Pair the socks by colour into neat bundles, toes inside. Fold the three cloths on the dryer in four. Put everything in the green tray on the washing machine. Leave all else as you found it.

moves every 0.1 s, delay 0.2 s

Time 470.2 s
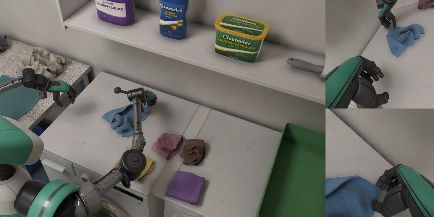C547 R480799529501600504533496594030t515524624i521570625m504569625r487571621l473573609e475762420 L393777515504600502415504448034t515478624i521429625m504428625r488428622l473426609e292755483

hold
hold
hold
R500503500
R500509500
R500514500
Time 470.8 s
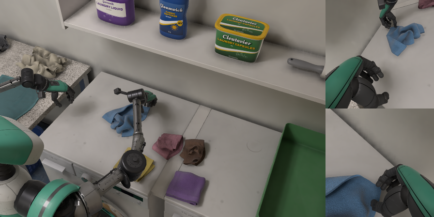C547 R480800529501600504533496594030t515524624i521570625m504569625r487571621l473573609e475762420 L392777515503600502415504448034t515478624i521429625m504428625r488428622l473426609e290754482

R500514500
R500512500
R500509500
Rm500501500
R501507500r500498500l500498500
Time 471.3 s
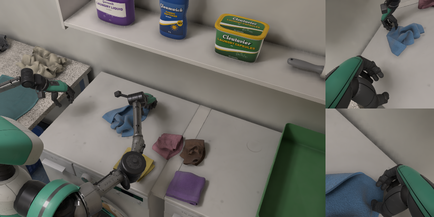C547 R480804529501600504533496594030t515524624i521570625m504569625r487571621l473573609e474764420 L392777515503600502415504448034t515478624i521429625m504428625r488428622l473426609e291754482

Rt501504500i500497500m500499500r500494500l500494500
Rt501510499i500494499m500497500
R501506500t502515497i500492498m500496499
R501505500t501510498i500495499r500498500l500498500
Rt500502500m500498500r500497500l500497500 L501500501
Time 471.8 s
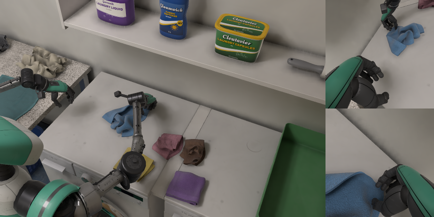C547 R480804529501600504533496594018t515533622i521565624m504567625r487565621l473567609e474765420 L392777515503600502415504448034t515478624i521429625m504428625r488428622l473426609e291754482

Rt500496502i500501501r500497500l500497500
Rt500495502r500497500l500497500
Rt499494502m500499501l500498500
Rr500498500l500498500
Rt500498501i500499500m500498500
Rt501510497i500493499m500495499l500498500
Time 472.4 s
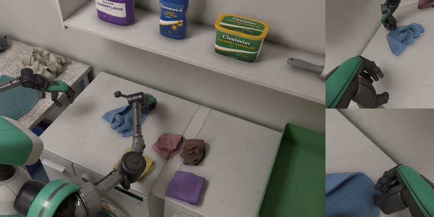C547 R480804530501600504533496594013t516535622i521563624m504565625r487561621l473563609e474765420 L392777515503600502415504448034t515478624i521429625m504428625r488428622l473426609e291754482

R501505499t502522491i500486496m500492498r500499500
Rt504529485i499483493m500490496r500498500
Rt503526487i499484494m500492497r500497500l500498500
R500505499l500498500
Rt504526487i500483494m501492498r500498500l500497500
R501505500499501500500t504526486i499482493m501491497r500498500l500497500
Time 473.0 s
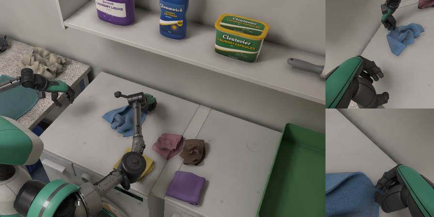C547 R480805530501600504533496594001t516542621i520558624m504559623r487558621l473560609e475765420 L392777515503600502415504448034t515478624i521429625m504428625r488428622l473426609e291754482

Rt503527485i499481492m501490496r500497500l500497500
hold
hold
Ri499480492m500490496
hold
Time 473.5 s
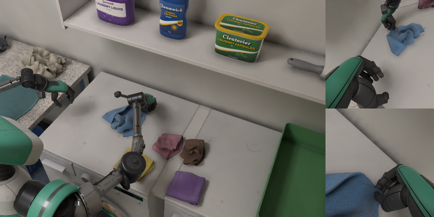C547 R480805530501600505533495594001t517543621i521559624m505558624r487554621l473556609e474765420 L392777515503600502415504448034t515478624i521429625m504428625r488428622l473426609e291754482

Rt503528484r500499500l500499500
Rt502529484
R499503499m501491497r500499500l500499500
R498500499t501530484r500499500
R498495498i495480492r500499500l500499500
R497489497499499500500m500491496r500499500l500498500
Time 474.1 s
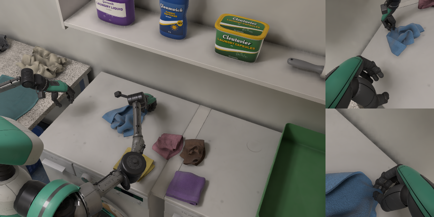C547 R480804529501600504534496594000t519542622i525557625m504555624r487553621l473555609e475765420 L392777515503600502415504448034t515478624i521429625m504428625r488428622l473426609e291754482

R497482496t501531483m500490495r500499500
R496478496i494479491r500498500
R496479497l500499500
R496482497499500500500t501532482m500492497
R497487498r500499500l500499500
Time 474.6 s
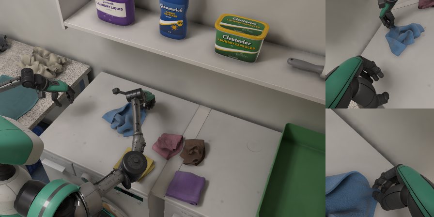C547 R479797528501600503533496594000t520543622i527557625m504552623r487551622l473553609e476763419 L392777515503600502415504448034t515478624i521429625m504428625r488428622l473426609e291754482

R498491498
R499495499t500533482i491479491m501493497r500499500l500498500
Rr500499500
Rt500533481i491478490r500499500
Rr500499500
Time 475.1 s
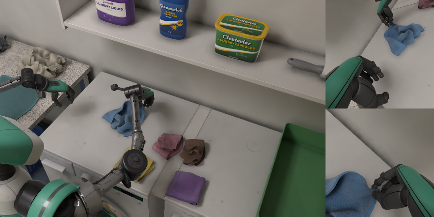C547 R478792527501600503533497594000t521543623i528557626m504550623r487549622l473551609e476760419 L392777515503600502415504448034t515478624i521429625m504428625r488428622l473426609e291754482

Ri492477490
Rt501533481
R498497498i494476489 L499500500
R496494496 L498499500
R493488494 L496499500500499500500
R490484492 L494498500
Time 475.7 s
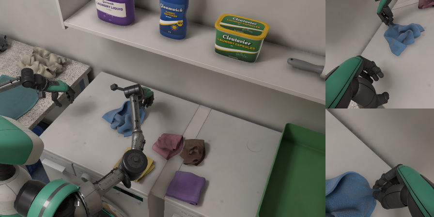C547 R477792527501600503533497594000t519543623i524558627m504550623r487548622l473550609e476760419 L392777515503600502415504448034t515478624i521429625m504428625r488428622l473426609e291754482

R486480490 L492498501
R483478488 L491498501500500501500
R481476487 L490498500
R482476487e505489495 L490498500
R481477487 L490498500
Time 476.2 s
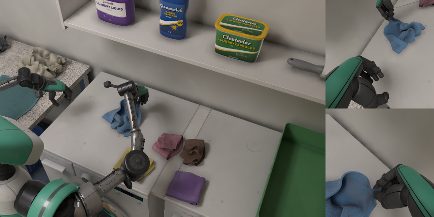C547 R471783522501600503533497594000t518544623i523558627m504550623r487548622l473550609e478758417 L389776515503600502415503447034t515478624i521429625m504428625r488428622l473426609e288754481

R479479487500500500500 L490498500
R478480486 L489498499
R478481485 L488498499500501500500
R477481485500499501500 L488498498
R476482485 L488498498500502500500
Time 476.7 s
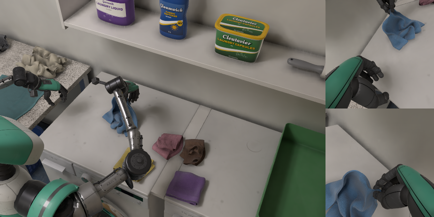C547 R460771515502600503533496594000t518544623i523558627m504550623r487548622l473550609e480753415 L383775515503600502415503447034t515478624i521429625m504428625r488428622l473426609e283754478

R476482486 L488498498
R477481487499499500500 L489498498500502500500
R478479489 L490498498
R480477491500499500500 L490499498500502500500
R481476492500498500500 L491498498
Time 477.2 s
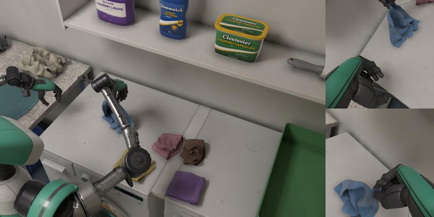C547 R448762508501600503531497595000t518544623i523558627m504550623r487548622l473550609e479750416 L377774514503600502414503450034t515478624i521429625m504428625r488428622l473426609e279754475

R482474493e494484505 L491498498500501500500
R483473493500498500500 L492498498500501500500
R483472494 L492498499
R484471495 L493498499500502500500
R485470496499499501500 L493498498
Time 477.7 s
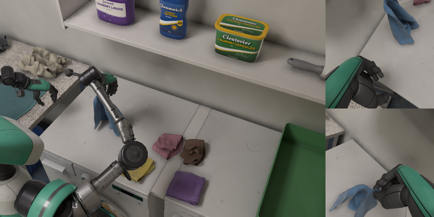C547 R440750505501600504529496596000t518544623i523558627m504550623r487548622l473550609e477744418 L373774514503600502413504451034t515478624i521429625m504428625r488428622l473426609e276754472

R485471496 L494498498
R485470496500499500500 L495498498500501500500
R486471497 L495498499
R487471497 L494498499500501500500
R488470498 L495498498500502500500
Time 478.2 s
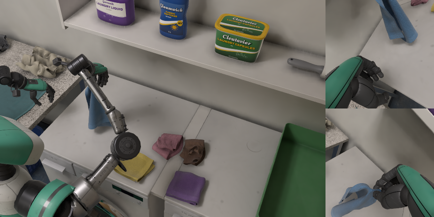C547 R432734502501600503528497596000t518544623i523558627m504550623r487548622l473550609e470734422 L370773513503600502412504453034t515478624i521429625m504428625r488428622l473426609e273753470

R488469498 L495498498
R489471498e485478501 L496498498
R490475498e487477498 L497498499500501500500
R493480499e490481497 L498498499
R496485499e493484496 L498499499
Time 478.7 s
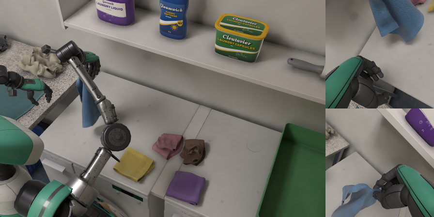C547 R426721502501600503528497596000t518544623i523558627m504550623r487548622l473550609e463726424 L368772512503600502411504455034t515478624i521429625m504428625r488428622l473426609e272753468

R498491500
R499496500
hold
hold
hold
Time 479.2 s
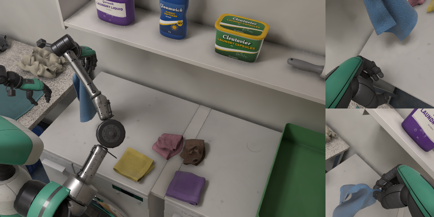C547 R425716502501600503528497596000t518544623i523558627m504550623r487548622l473550609e460719423 L367772512503600502410504456034t515478624i521429625m504428625r488428622l473426609e271752468

hold
hold
hold
hold
hold
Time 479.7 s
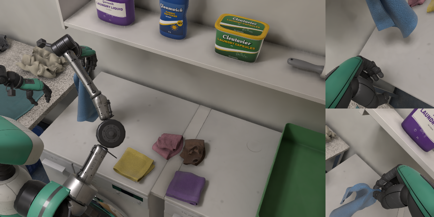C547 R425716502501600503528497596000t518544623i523558627m504550623r487548622l473550609e460719423 L367772512503600502410504456034t515478624i521429625m504428625r488428622l473426609e271752468

hold
hold
hold
hold
hold
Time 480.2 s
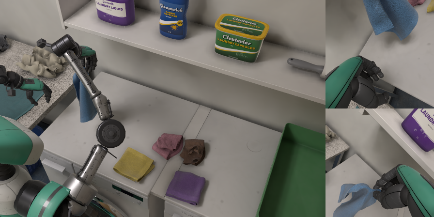C547 R425716502501600503528497596000t518544623i523558627m504550623r487548622l473550609e460719423 L367772512503600502410504456034t515478624i521429625m504428625r488428622l473426609e271752468

hold
hold
hold
hold
hold
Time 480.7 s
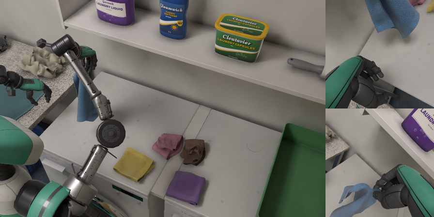C547 R425716502501600503528497596000t518544623i523558627m504550623r487548622l473550609e460719423 L367772512503600502410504456034t515478624i521429625m504428625r488428622l473426609e271752468

hold
hold
hold
hold
hold
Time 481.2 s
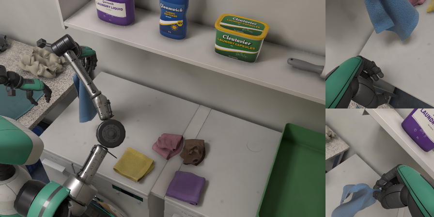C547 R425716502501600503528497596000t518544623i523558627m504550623r487548622l473550609e460719423 L367772512503600502410504456034t515478624i521429625m504428625r488428622l473426609e271752468

hold
hold
hold
hold
hold
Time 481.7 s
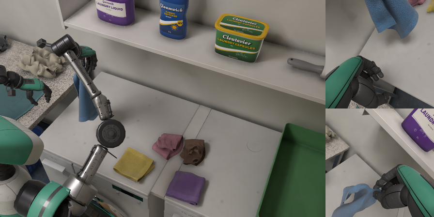C547 R425716502501600503528497596000t518544623i523558627m504550623r487548622l473550609e460719423 L367772512503600502410504456034t515478624i521429625m504428625r488428622l473426609e271752468

hold
hold
hold
hold
hold
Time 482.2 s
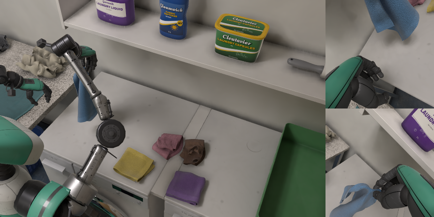C547 R425716502501600503528497596000t518544623i523558627m504550623r487548622l473550609e460719423 L367772512503600502410504456034t515478624i521429625m504428625r488428622l473426609e271752468

hold
hold
hold
hold
hold
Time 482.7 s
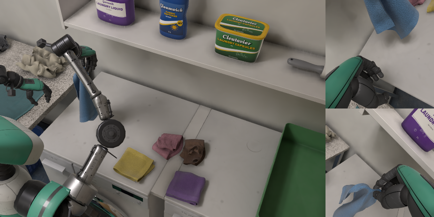C547 R425716502501600503528497596000t518544623i523558627m504550623r487548622l473550609e460719423 L367772512503600502410504456034t515478624i521429625m504428625r488428622l473426609e271752468

hold
hold
hold
hold
hold
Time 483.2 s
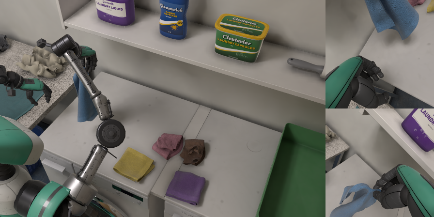C547 R425716502501600503528497596000t518544623i523558627m504550623r487548622l473550609e460719423 L367772512503600502410504456034t515478624i521429625m504428625r488428622l473426609e271752468

hold
hold
hold
hold
hold
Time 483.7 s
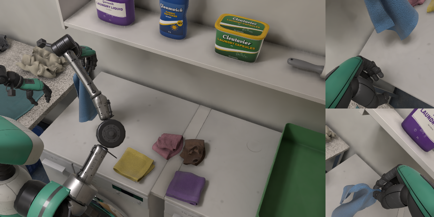C547 R425716502501600503528497596000t518544623i523558627m504550623r487548622l473550609e460719423 L367772512503600502410504456034t515478624i521429625m504428625r488428622l473426609e271752468

hold
hold
hold
hold
hold
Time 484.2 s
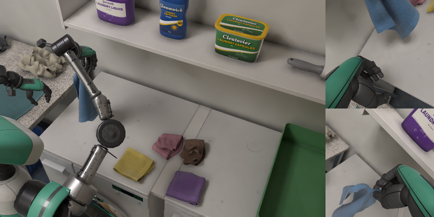C547 R425716502501600503528497596000t518544623i523558627m504550623r487548622l473550609e460719423 L367772512503600502410504456034t515478624i521429625m504428625r488428622l473426609e271752468

hold
hold
hold
hold
hold
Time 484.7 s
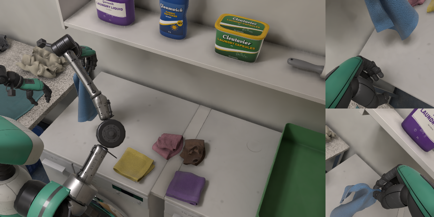C547 R425716502501600503528497596000t518544623i523558627m504550623r487548622l473550609e460719423 L367772512503600502410504456034t515478624i521429625m504428625r488428622l473426609e271752468

hold
hold
hold
hold
hold
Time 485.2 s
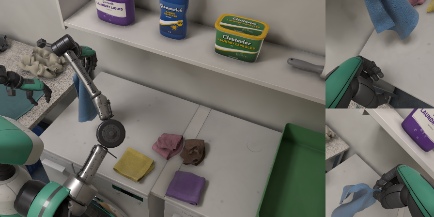C547 R425716502501600503528497596000t518544623i523558627m504550623r487548622l473550609e460719423 L367772512503600502410504456034t515478624i521429625m504428625r488428622l473426609e271752468

hold
hold
R500499499500498500500 L501499500499500500500t500503500i500497500m500497500r500497500l500497500
R500499499500496500500 L502498500t500508500i500492500m500492500r500491500l500492500
R500500498500494500500 L504497500498500499500t500508500i500492500m500492500
R500500498500492500500 L505497501497499499500l500495500
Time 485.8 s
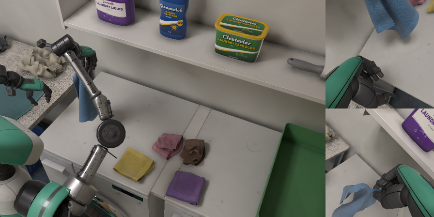C547 R425716502501600503525497597000t518544623i523558627m504550623r487548622l473550609e460720423 L367772512503600501410503456041t515481624i521425626m504425626r487424622l473422609e272752468

R499500497500490500500 L506496501495499498500
R500499497500489500500 L507496501495499498500
R500500498500488500500m501493497 L507495501495498498500
R500499498500487501500 L508495501495498498500
R500500497500487501500 L507495502495498497500
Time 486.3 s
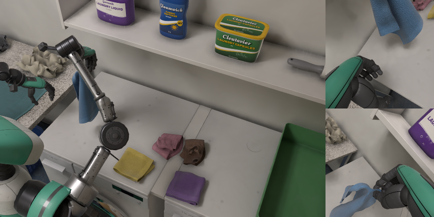C547 R425716501501600503511497599000t519544623i523558627m504549623r487548622l473550609e462721422 L370770512506600494411503454051t515486624i521420625m504420626r487419622l473417609e274753470

R500500497500488500500r500499500 L507496502496499497500
R499500497500488500500 L507496501496499498500
R499499497500488500500 L507496501495498498500
R500499497500488500500 L507496501495498498500
R500500497500488500500 L507496501495498497500
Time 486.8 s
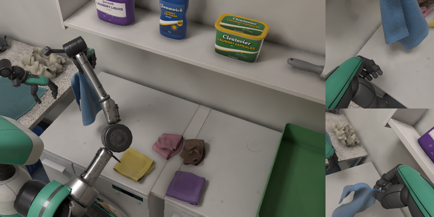C547 R424716499500600503487497599000t519544623i523558627m504549623r487547622l473550609e465725422 L375768513511598485413502451051t515486624i521420625m504420626r487419622l473417609e278753474

R500500498500488500500 L507495501495498497500
R500500498500488501500 L507495502495499497500
R500499497500488500500l499499500 L508495502496499498500
R500500497500488500500 L507496502496498498500
R499499497500488500500 L507496501495498497500
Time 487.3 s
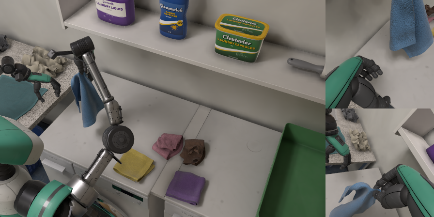C547 R424716498499600503468497595000t519544623i523558627m504548623r487547622l473550609e465726423 L378766514515596478414502449051t515486624i521420625m504420626r487419622l473417609e280753476

R499500497500487500500 L507496501495498497500
R499500497500487500500 L507495501495498497500
R500500497500488500500 L507495501496499497500
R500500498500488500500 L507495501496499497500
R500500497500488500500 L507496501496498497500e503497502
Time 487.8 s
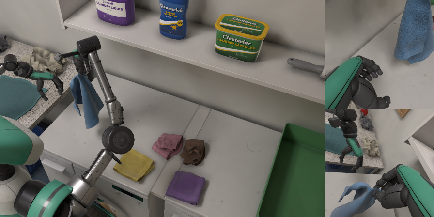C547 R424716497498600503448497585000t520544623i522558627m504548623r487547622l472549609e465728424 L382764514520593471416501446051t515486624i521420625m504420626r487419622l473417609e283754478

R500500497500488500500 L507496501495498497500
R499500497500488500500i497474488 L507496501495498497500
R499499498500488500500e497498502 L508496501495499497500
R500499498500487500500 L507496502496498497500
R500499497500487500500 L507495501496498497500
